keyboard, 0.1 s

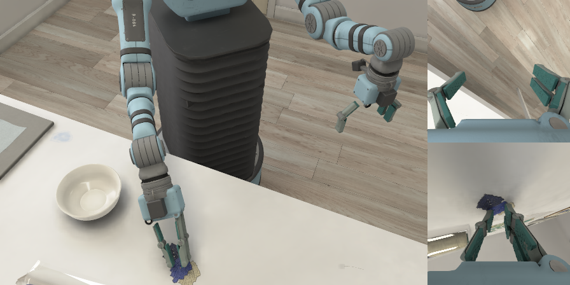R -79 795 364, 26 68 -69, 96 -29 7, 22. L 365 709 673, 0 100 0, 93 0 36, 120. Camera 1571, 0 76 65, 100 0 0

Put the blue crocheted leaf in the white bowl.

-
